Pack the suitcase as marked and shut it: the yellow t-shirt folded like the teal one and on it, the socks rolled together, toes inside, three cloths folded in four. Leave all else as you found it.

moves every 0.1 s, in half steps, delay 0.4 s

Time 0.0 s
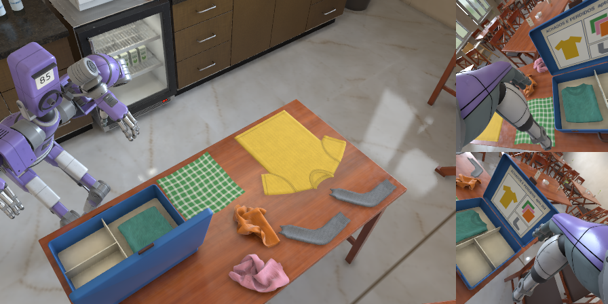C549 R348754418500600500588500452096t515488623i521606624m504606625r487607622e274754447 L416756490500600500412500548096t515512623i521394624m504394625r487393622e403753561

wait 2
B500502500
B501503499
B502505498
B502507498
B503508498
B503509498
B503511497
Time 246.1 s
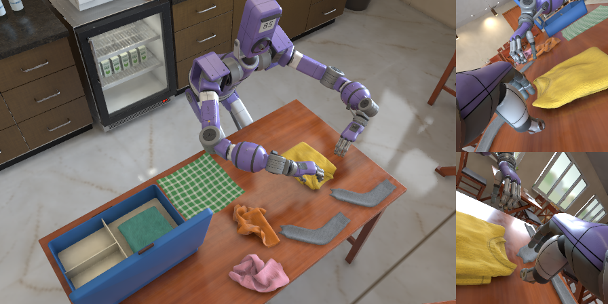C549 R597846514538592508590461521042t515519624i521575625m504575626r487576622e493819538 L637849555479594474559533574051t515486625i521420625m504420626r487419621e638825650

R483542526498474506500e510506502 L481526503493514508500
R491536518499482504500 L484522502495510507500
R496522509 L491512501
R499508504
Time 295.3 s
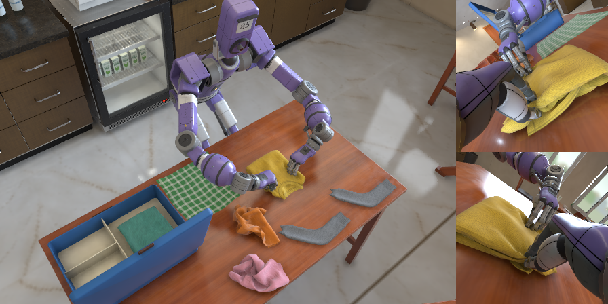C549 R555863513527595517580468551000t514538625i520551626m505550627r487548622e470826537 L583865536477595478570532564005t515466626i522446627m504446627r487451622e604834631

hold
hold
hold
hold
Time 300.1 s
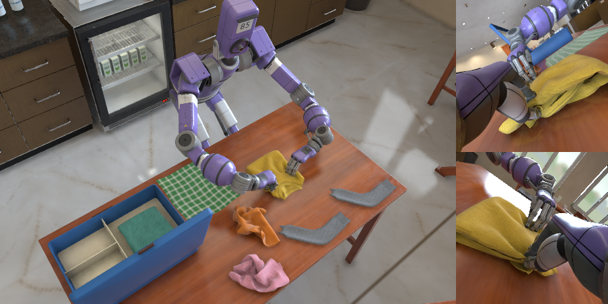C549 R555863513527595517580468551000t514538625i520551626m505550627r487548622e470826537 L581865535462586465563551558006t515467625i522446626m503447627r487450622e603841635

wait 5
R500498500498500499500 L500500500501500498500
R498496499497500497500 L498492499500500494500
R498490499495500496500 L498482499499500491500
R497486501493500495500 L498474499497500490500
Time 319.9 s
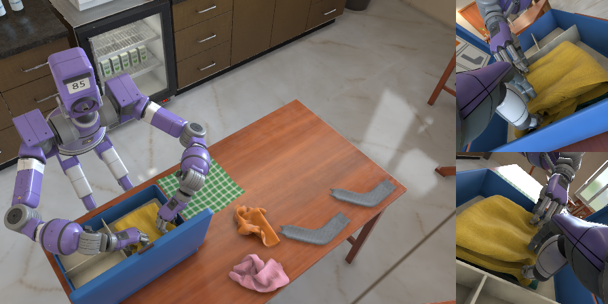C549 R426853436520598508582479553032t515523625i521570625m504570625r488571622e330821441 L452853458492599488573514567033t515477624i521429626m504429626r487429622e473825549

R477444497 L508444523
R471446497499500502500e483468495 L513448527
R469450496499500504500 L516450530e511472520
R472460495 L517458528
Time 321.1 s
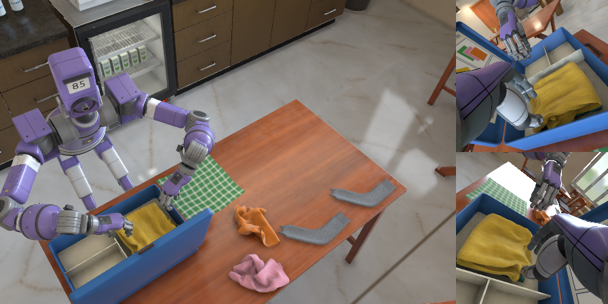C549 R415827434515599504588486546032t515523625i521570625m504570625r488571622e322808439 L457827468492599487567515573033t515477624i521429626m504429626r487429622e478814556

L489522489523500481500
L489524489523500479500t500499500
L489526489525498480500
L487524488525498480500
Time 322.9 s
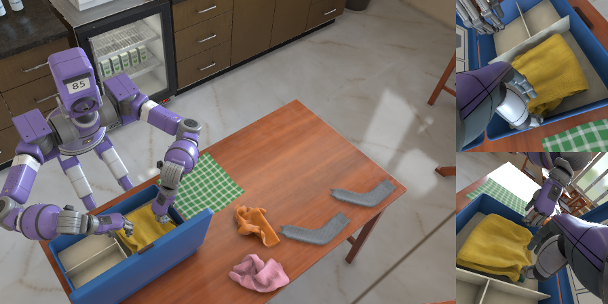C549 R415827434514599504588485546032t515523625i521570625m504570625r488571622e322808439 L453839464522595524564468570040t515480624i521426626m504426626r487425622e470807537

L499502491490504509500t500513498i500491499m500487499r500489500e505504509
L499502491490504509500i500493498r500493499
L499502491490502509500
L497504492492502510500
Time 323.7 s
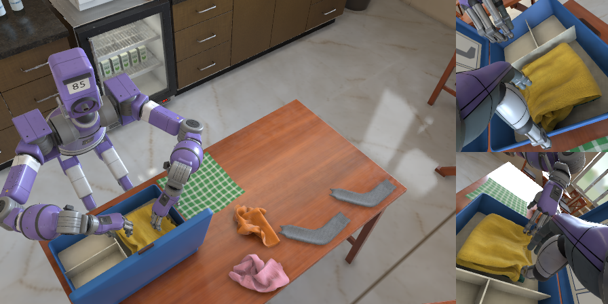C549 R415827434514599504588485546032t515523625i521570625m504570625r488571622e322809439 L452839460511599511570485570096t515512623i521395624m504394625r487394621e472811539

L497504492492502510500
L497506492490502509500
L496508494489502511500
L494508493492500510500
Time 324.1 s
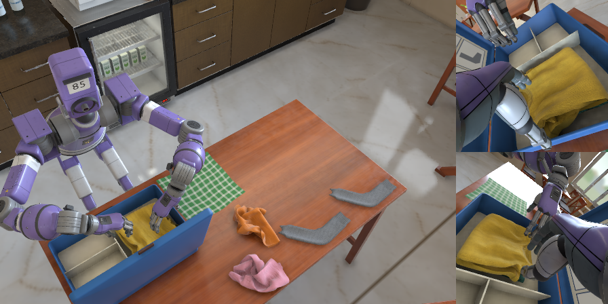C549 R415827434514599504588486546032t515523625i521570625m504570625r488571622e322809439 L451840458503600503572496569096t515512623i521394624m504394625r487393621e472814540

L494508493492500510500
L494510493492502510500
L496514494490502509500
L496514494490500509500
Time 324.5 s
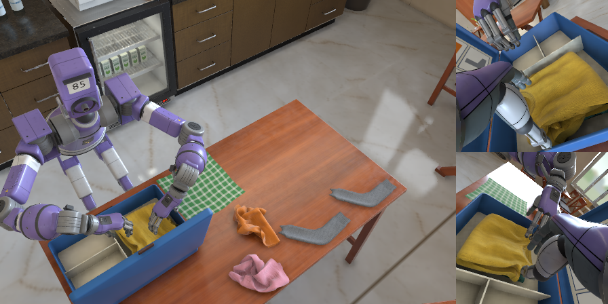C549 R415827434514599504588485546032t515523625i521570625m504570625r488571622e322809439 L450841456495600496573506568096t515512623i521394624m504394625r487393621e472818542

L494512493491500511500
L493514495492500510500
L495512496493500508500
L497508497495500507500
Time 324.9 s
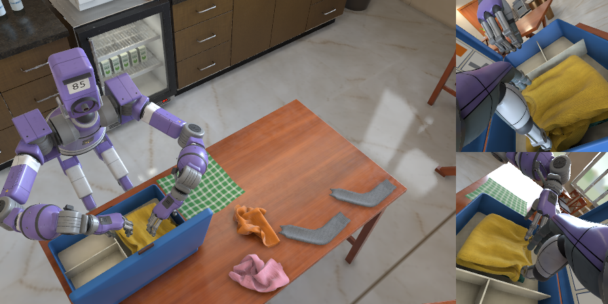C549 R415827434514599504588485546032t515523625i521570625m504570625r488571622e322809439 L449844454489599489573516567096t515512623i521394624m504394625r487393621e472822544

hold
L498502499
hold
hold
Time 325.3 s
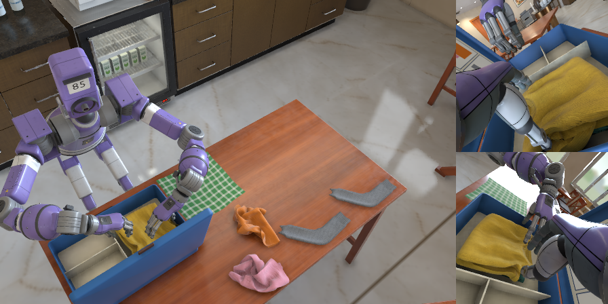C549 R415827434514599504588485546032t515523625i521570625m504570625r488571622e322809439 L447846453482597483571524566096t515512623i521394624m504394625r487393621e471826545

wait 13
L501510503497502501500
L502522505
L502530505497500503500
L501530503496500505500
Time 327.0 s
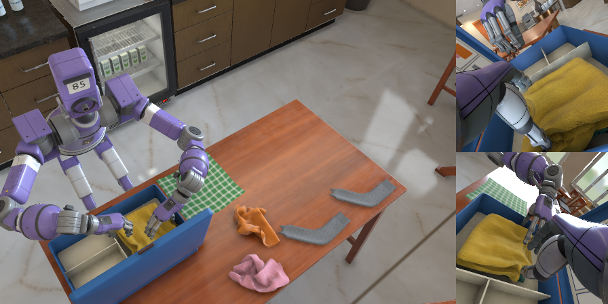C549 R415827434514599504588486546032t515523625i521570625m504570625r488571622e322809439 L447847453481597483571526566096t515512623i521394624m504394625r487393621e471826545

L500526500496500505500
L498520499496500505500
L494510498493500508500
L493500495488500513500e498512510
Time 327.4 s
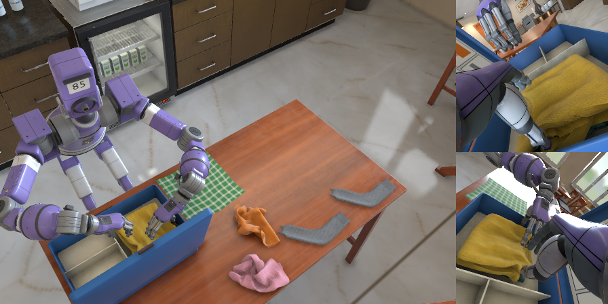C549 R415827434514599504588485546032t515523625i521570625m504570625r488571622e322809439 L447852454479596481571529565096t515512623i521394624m504394625r487393621e471830547

L491494494488500514500
L491490494488500514500
L490490494487500516500
L489492491485500516500
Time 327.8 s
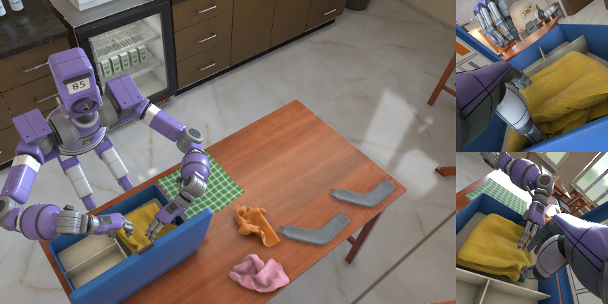C549 R415827434514599504588485546032t515523625i521570625m504570625r488571622e322809439 L447855453475594477570534563096t515512623i521394624m504394625r487393621e470833548

L489494491486500514500
L488492493488500514500t501499500
L490494494488500513500
L491498494493500508500
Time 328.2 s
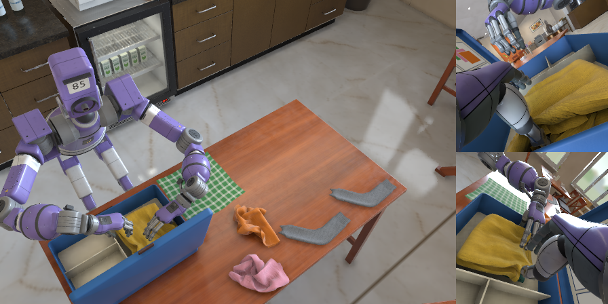C549 R415827434514599504588485546032t515523625i521570625m504570625r488571622e322809439 L444852451463587467564549559096t515513623i521394624m504394625r487393621e468838550

L495498496496500505500
Lt500498500
hold
L500502500t500497500
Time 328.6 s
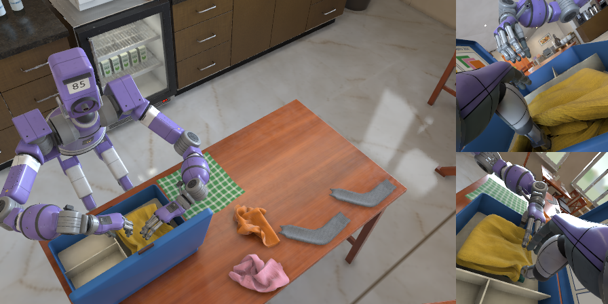C549 R415827434514599504588486546032t515523625i521570625m504570625r488571622e322809439 L441851450456580459559560554096t515512622i521394624m504394625r487393621e466842550

Lt501497501
hold
hold
Lt500499500
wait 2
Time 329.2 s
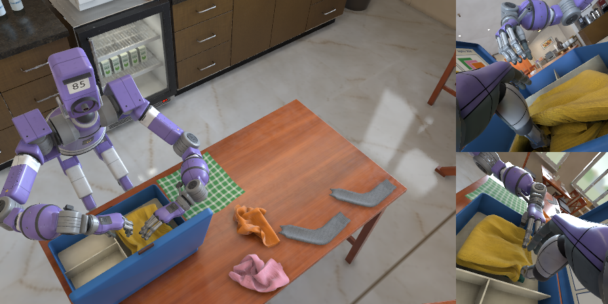C549 R415827434514599504588486546032t515523625i521570625m504570625r488571622e322809439 L441851449454579458558562553096t516510622i521394624m504394625r487393621e466842550

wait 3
Lt499500500
Lt499502500
Lt499503500
Lt500503500
hold
Lt500501500
hold
hold
L500496500
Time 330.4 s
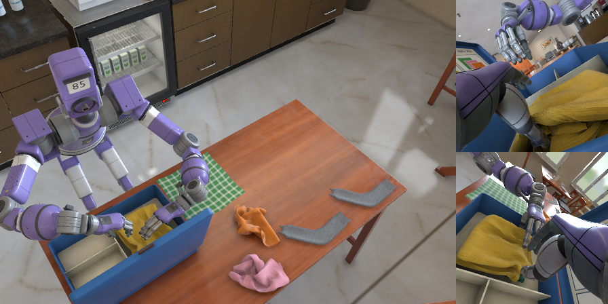C549 R415827434514599504588486546032t515523625i521570625m504570625r488571622e322809439 L441851449454579458558562553096t515512623i521394624m504394625r487393621e466842550

L500494500
L503490503503500499500
L505488504503500497500
L509486506505500493500
L513486510508500490500
L518486514511500489500
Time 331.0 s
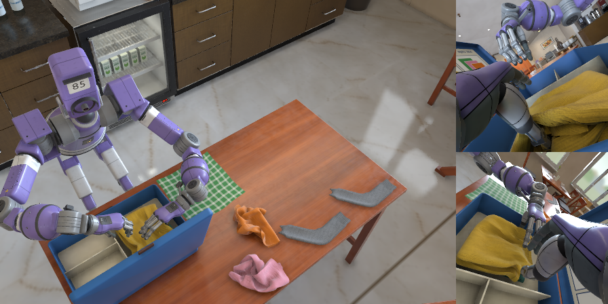C549 R415827434514599504588486546032t515523625i521570625m504570625r488571622e322809439 L441849449455579459559561553096t515512623i521394624m504394625r487393621e466841550

L520484515512500487500
L516480513516500483500
L509478510519500480500
L507474509520498478500
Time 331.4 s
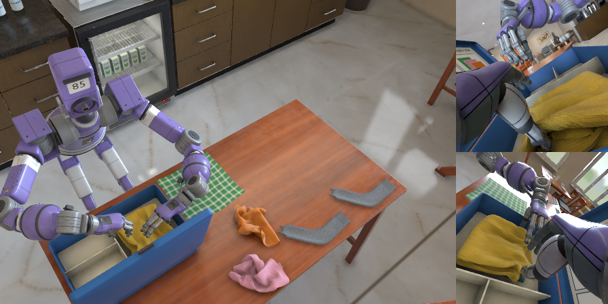C549 R415827434514599504588485546032t515523625i521570625m504570625r488571622e322809439 L443847451459583463562555556096t515512623i521394624m504394625r487393621e468838550

L506474511520498478500
L504476510520498478500e512448487
L503480510522498479500
L502480512522496479500
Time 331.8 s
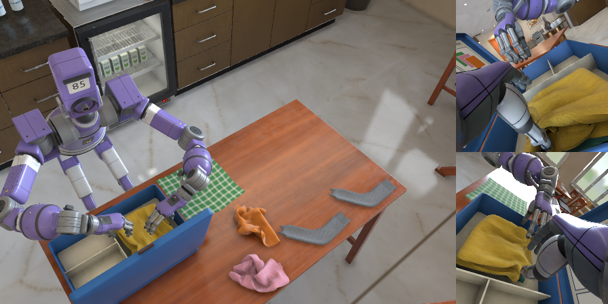C549 R415827434514599504588486546032t515523625i521570625m504570625r488571622e322809439 L447842455473593475568537563096t515512623i521394624m504394625r487393621e472828549

L502482512522494479500
L501484513522492479500
L498488514519492480500
L499490513515494484500
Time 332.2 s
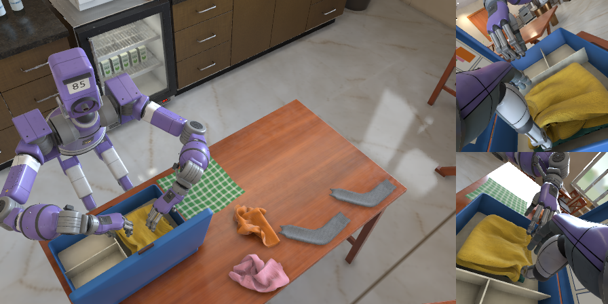C549 R415827434514599504588486546032t515523625i521570625m504570625r488571622e322809439 L449838458489599490571514569096t515512623i521394624m504394625r487393621e474818546

L499492508512496487500
L499496504507498492500
hold
hold
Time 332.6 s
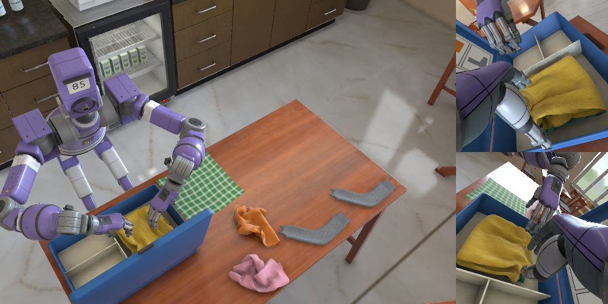C549 R415827434514599504588486546032t515523625i521570625m504570625r488571622e322809439 L449835461504600504568494573096t515512623i521394624m504394625r487393621e473811543

hold
hold
hold
hold
hold
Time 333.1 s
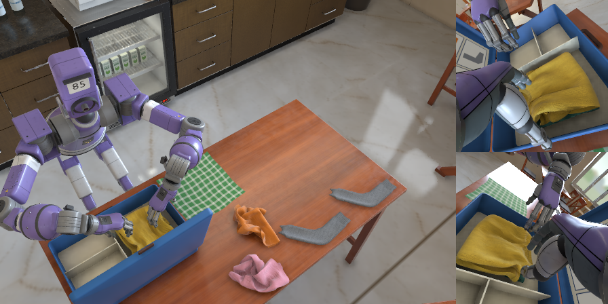C549 R415827434514599504588486546032t515523625i521570625m504570625r488571622e322809439 L449835462507599508567489574096t515512623i521394624m504394625r487393621e473810542

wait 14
L488502487495502507500
L477504471488504513500
L468508461482506517500
L465512458479506520500
L467516459476506523500
L470522462478508523500
L475530466481506520500
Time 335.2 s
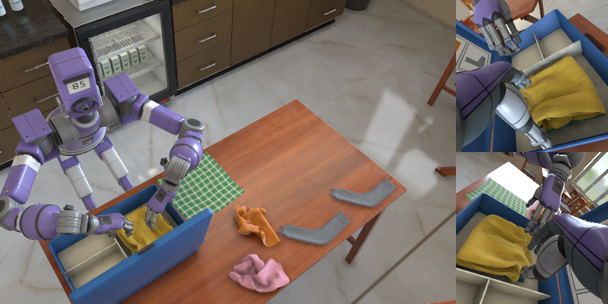C549 R415827434514599504588486546032t515523625i521570625m504570625r488571622e322809439 L447835459503600504568495573096t515512623i521394624m504394625r487393621e472812540

L478536469482504517500e487538499
L485540479486502514500
L494540489489500511500
L499538497
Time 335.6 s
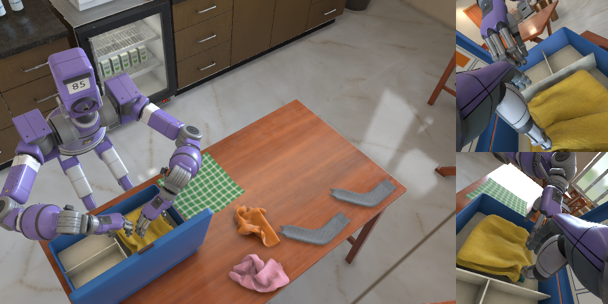C549 R415827434514599504588486546032t515523625i521570625m504570625r488571622e322809439 L438839448484598486571521567096t515512623i521394624m504394625r487393621e469823538

L503534503
L507524505
L510516506
L513508510501500498500
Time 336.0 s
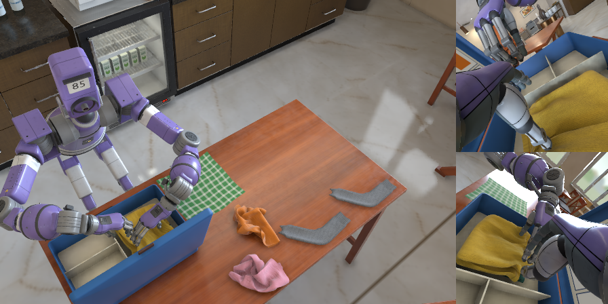C549 R415827434514599504588486546032t515523625i521570625m504570625r488571622e322808439 L435846444475594478569533564096t515512623i521394624m504394625r487393621e467828538

L516506513
L520504515503502499500
L521504517503502497500
L520502515503500497500
